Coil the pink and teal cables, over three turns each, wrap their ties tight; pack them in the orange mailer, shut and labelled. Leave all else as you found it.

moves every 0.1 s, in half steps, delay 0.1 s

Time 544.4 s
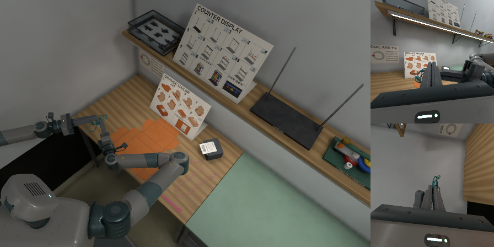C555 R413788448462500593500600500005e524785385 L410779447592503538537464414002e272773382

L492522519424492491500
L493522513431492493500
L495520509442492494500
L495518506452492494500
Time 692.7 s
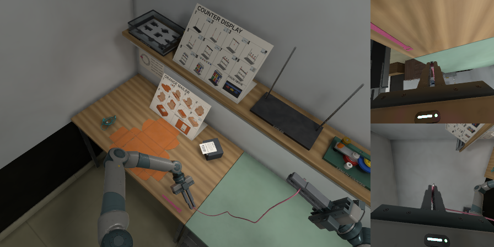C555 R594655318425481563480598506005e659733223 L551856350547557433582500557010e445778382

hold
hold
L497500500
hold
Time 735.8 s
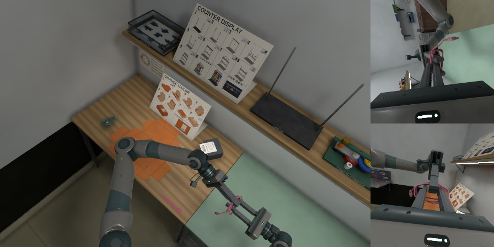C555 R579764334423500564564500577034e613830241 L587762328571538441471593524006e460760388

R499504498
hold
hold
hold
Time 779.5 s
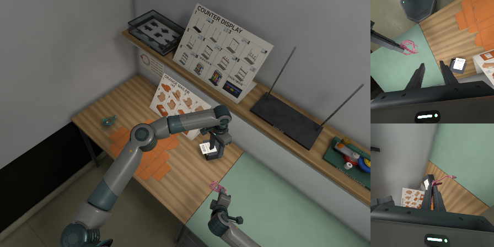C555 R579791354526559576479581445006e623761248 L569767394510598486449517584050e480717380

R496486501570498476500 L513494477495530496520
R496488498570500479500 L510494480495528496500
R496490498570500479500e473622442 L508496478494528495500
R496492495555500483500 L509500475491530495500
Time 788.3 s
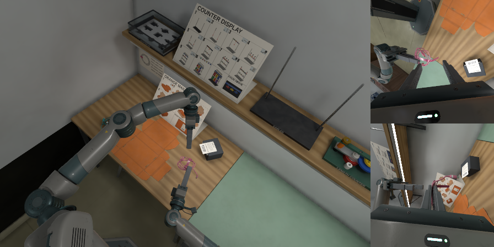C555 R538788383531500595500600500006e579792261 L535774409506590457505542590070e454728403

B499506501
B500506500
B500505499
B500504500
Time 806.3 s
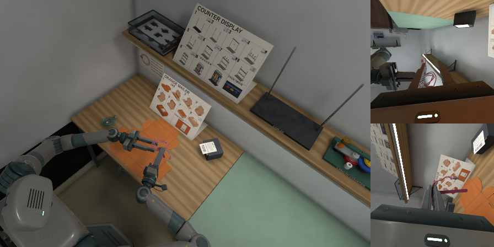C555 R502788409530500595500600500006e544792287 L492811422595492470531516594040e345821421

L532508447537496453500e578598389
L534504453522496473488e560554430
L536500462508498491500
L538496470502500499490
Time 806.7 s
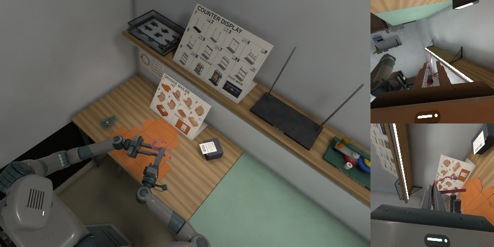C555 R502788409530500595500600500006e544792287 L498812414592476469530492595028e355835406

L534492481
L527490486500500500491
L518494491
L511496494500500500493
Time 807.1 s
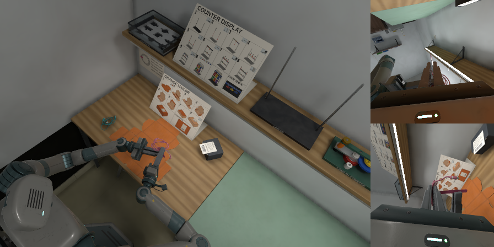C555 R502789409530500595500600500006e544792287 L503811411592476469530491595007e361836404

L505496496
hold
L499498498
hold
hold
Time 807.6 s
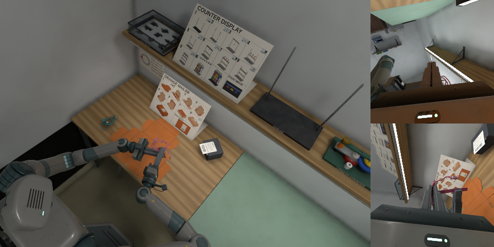C555 R502788409530500595500600500006e544792287 L505811410592476468530491595002e363836404

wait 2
L497498500
hold
L497498500
hold
L497498500
hold
L497500500501500502500
L489500499503498513500
L479502499502498526500
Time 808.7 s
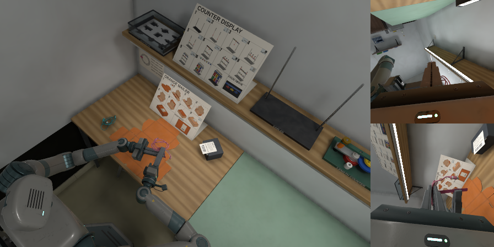C555 R502788409530500595500600500006e544792287 L504812411592477468530491595002e362836404

L469502493497498535500
L463502485487500538500e434390617
L465500469467502536500
L469496453447502533500
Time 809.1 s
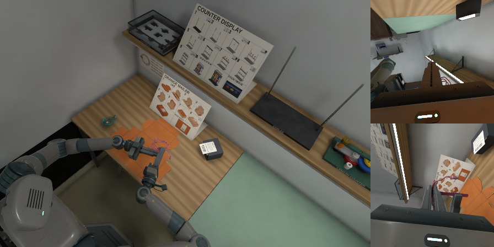C555 R502789409530500595500600500006e544792287 L500812409595495470530501595002e352824419

L472486435427504529500
L475474426412502530500
L476462427402502531500
L478452433401502532500
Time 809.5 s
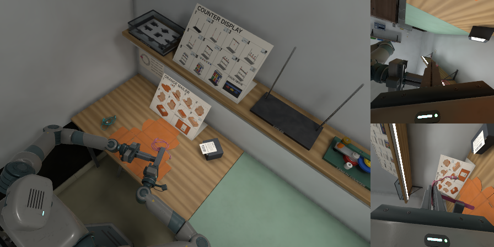C555 R502789409530500595500600500006e544792287 L495809399596499471526546585001e347809431

L480444442401502532500
L485436448402502531500e517430538
L488430459404502529500e517428535
L491432469411504526500e519432531
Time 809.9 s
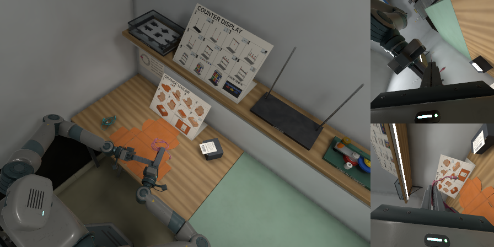C555 R502789409530500595500600500006e544792287 L492800390596500471513589543001e348795439

L492452481438504518500e513452520
L496474488e507478509
R501500502500500500490
hold
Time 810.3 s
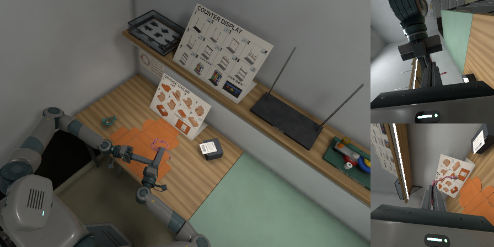C555 R502788408530501595500600499005e544791287 L491793388596501471502600510002e351785444

hold
hold
hold
R502502503503502498500
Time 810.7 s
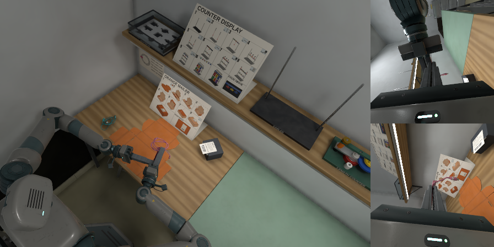C555 R502788408529501596499600499005e545791287 L491793388596501471502600509002e351785444

hold
L494492495505508496500
L492492496503512498500
L489486496494512499500
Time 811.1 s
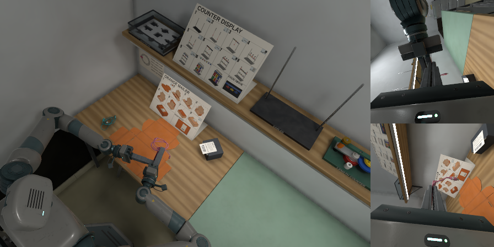C555 R502788408530501595500600499005e544791287 L491793388595501469502599510001e350785444

R501500502 L492484496484508505500e496496501
L496480495477504506500e501488504
L498476494475504507500e504486505
L501478494473502508500e505492504
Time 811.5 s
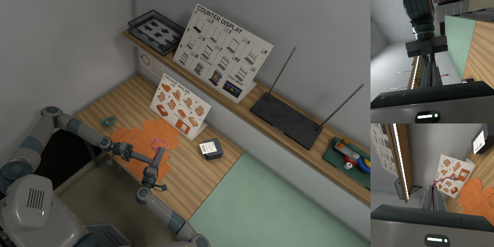C555 R502788408530500595500600500005e544792287 L490790388594500466500600500001e349784444

L499478496473502508500e504494502
L500476497469502509500e505492504
L499474498466502509500e502490503
L500472500465502510500e505488504
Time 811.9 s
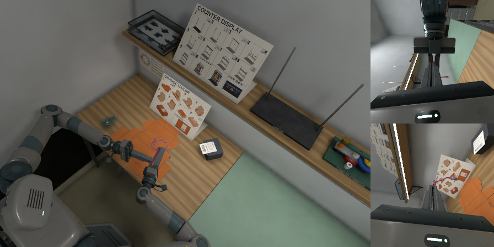C555 R502788408530500595500600500005e544792287 L490787388594499466494598482001e349781445

L500472500466502509500e504492502
L502480499477502506500
hold
hold
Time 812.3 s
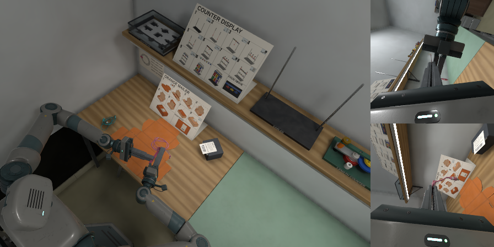C555 R502788408530500595500600500005e544792287 L491783389594498466489593465001e350778446

hold
hold
R500500500504500499500 L503476508463500511500e504486505
R500498500509500498500 L509456521427498524500e507466509
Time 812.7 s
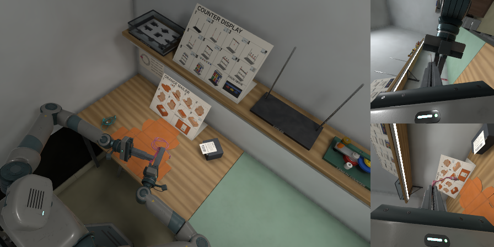C555 R502788409530500595500600500005e544792287 L491783389594498466489592463001e350779446

R500498500515500496500 L514446535402498533500e507456512
R500498500518500494500 L516450541397496534500e507452512
R499498498522500493500 L520462548396496536500e507460509
R499496498527500492500 L519470554396498536500e505470506
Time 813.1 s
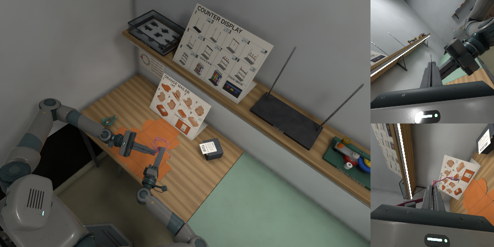C555 R502788409530491595503600508005e543795286 L493776395595498469475555421001e350771448

R499496498531500491500 L520480555397500534500e504490502
R499496498533500490500 L519488556399500533500e503512498
R498496497533500490500 L517500555398500531500e505528494
R498496497531500491500 L517506555399498530500
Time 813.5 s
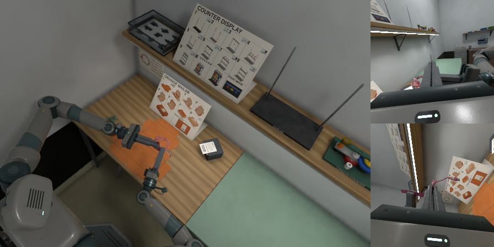C555 R503787409529474592508596525005e540802284 L497773405595500469469494405001e351767449

R496496495530500489500 L515514552404498529500
R496496495528500491500 L514520547408498529500
R496496495524500492500 L510524535422500523500
R496498495521500494500 L508522527434500519500
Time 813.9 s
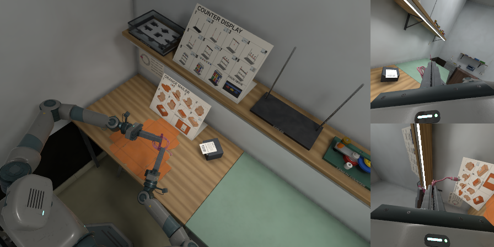C555 R502787409527457586513590541005e536808283 L500776414595500469476439424001e351773447

L505514516456498512500
L502506509
hold
hold
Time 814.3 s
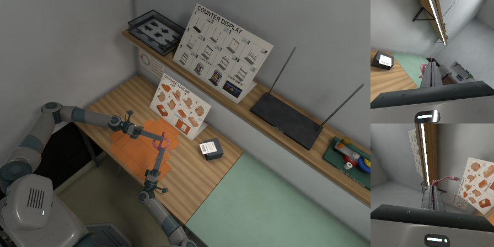C555 R502787409526450583515587547005e534811284 L501779417595500470481421442001e352777446

hold
hold
hold
hold
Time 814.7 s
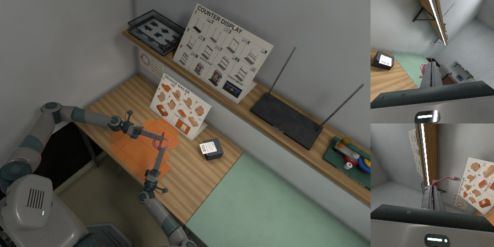C555 R502787409527450583515587547005e534811284 L501779417595500470481421441001e352777446

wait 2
L500496500497500500500
L501498504491500502500
L502500506488500504500
L502500506488500504500
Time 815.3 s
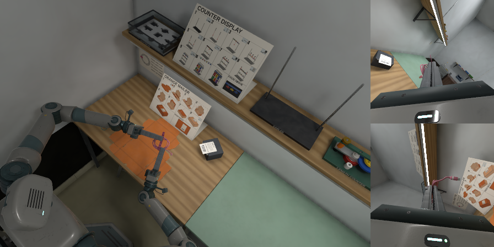C555 R502787409527450583515587547005e534811284 L501779417595500469482420443001e352777446

L502498506490500503500
L502498509491498502500
L502498509491498502500
L502498509491498502500
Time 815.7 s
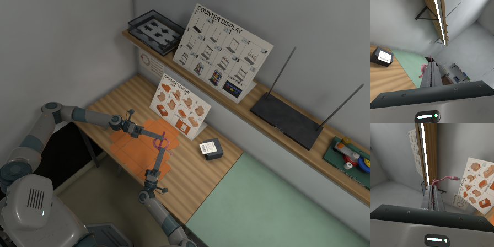C555 R502787409527450583515587547005e534811284 L501779419595500469483416448001e352777446

L502498509490498503500
L502498509490498503500
L502496509491498502500
R499498498 L498498497500500500500
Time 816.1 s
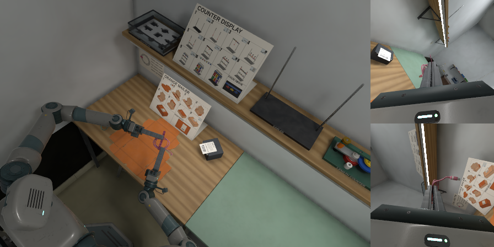C555 R502787409527450583515587547005e534811285 L502780420595500469485413453001e352777446

L499494496502500499500
hold
R498498494
hold
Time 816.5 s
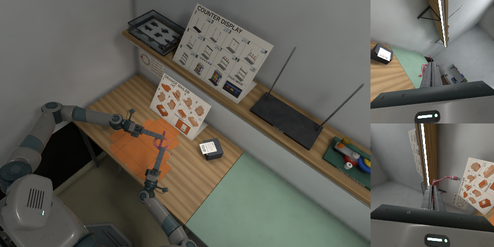C555 R502787409527451583515587547005e534811285 L502779419595500469485413453001e353777447

L499498498
hold
L498498501494498499500
L502500506488496501500
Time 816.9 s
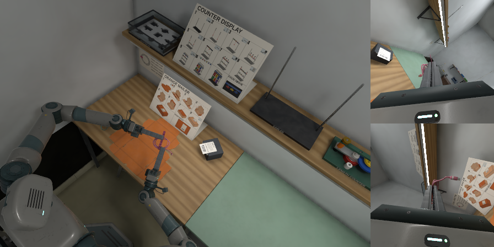C555 R502786409527451583515587547005e534811285 L501779419595500469485413453001e353777447

L505504509484496502500
L504506512482498504500
L503510510485498504500
L502512509485498504500
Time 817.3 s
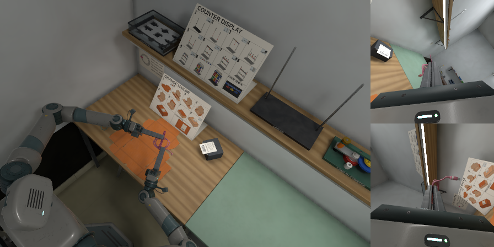C555 R502786409527451583515587547005e534811285 L502781421595499470487409461001e353779446

L501510507488498504500
L501506504
hold
hold
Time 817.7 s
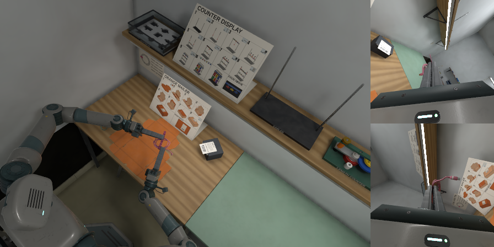C555 R502786409527451583515587547005e534811285 L502783421595500470489407466001e353780446

hold
L500494500503498498510
L498488497508498497500
L493484488518500494500
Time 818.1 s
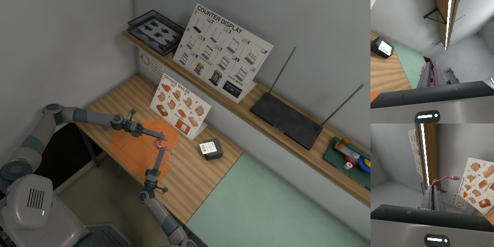C555 R502787409526451583515587547005e534811285 L502782422595500470489407465011e353779446

L487480487527500492500
L479478489531500491500
L471478492533500490500
L467478493533500490500
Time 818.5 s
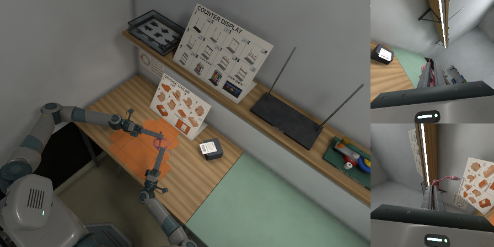C555 R502787409526451583515587547005e534811284 L500779421595500470485414452011e351778446

L469474493537502489500
L473470491562514485500e488492501
L479466489588528480500e502488503
L480468488610538475500
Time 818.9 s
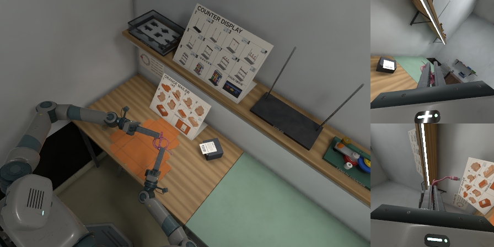C555 R502787409526450583515587547005e534811284 L495775419594501466476432431011e347776446

L481468489615542471500
L483470491616546470500
L484470492613548470500
L488472494611552470500e561462510
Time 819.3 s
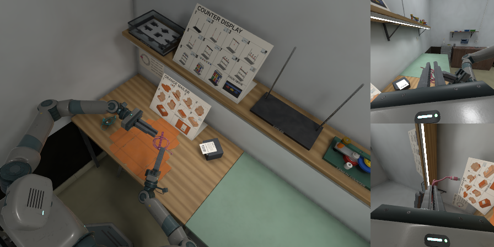C555 R502787409526450583515587547005e534810284 L492770418584514448449495414011e350773447

L491474495608556469500e569454510
L493478498607558468500e576444509
L497482500605562469500
L498486501601564470500
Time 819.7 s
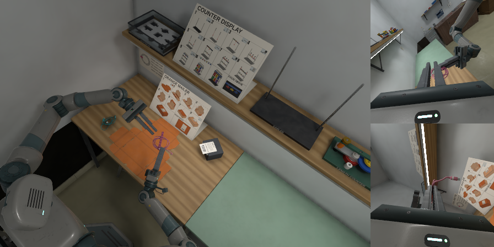C555 R502787409526451583515587547005e534811284 L490766418570536439431553452011e360766449

L502490503598568472540
L504496505594572475540
L508500507594574477540e590430488
L509506508589578481540e590428483
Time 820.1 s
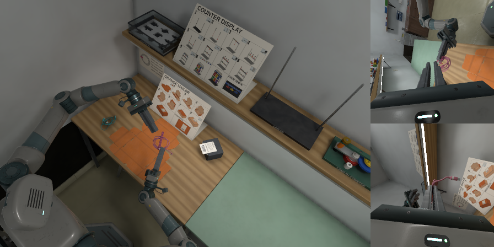C555 R502787409526450583515587547005e534811284 L491764419554561442436575519011e374756449

L512510509586580486540e591426477
L513514510581582490519
L517516512578582495500
L518520514574584501500
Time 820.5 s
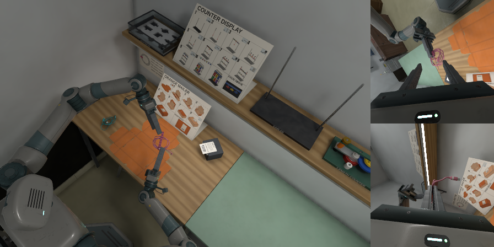C555 R502787409526450583515587547005e534811284 L493767421536583457467554577070e389743445

L520522512569584507500
L520526512565584512500
L519526511558580516500e587454450
L512516509540556512500
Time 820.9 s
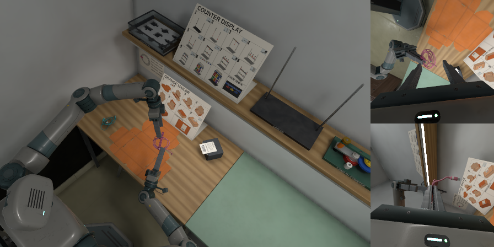C555 R502787409526450583515587547005e534811284 L497771424516597481512517598070e404734438

L504506505521530507500
L497500502507508502500
hold
hold
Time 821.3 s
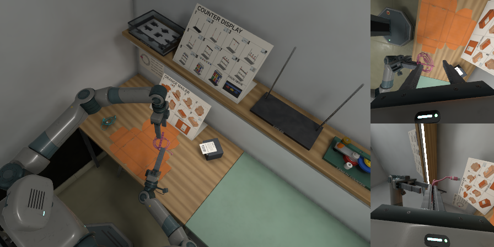C555 R502787409526450583515587547005e534810284 L499773425509599491530506595070e411730434

hold
L498498497
hold
hold
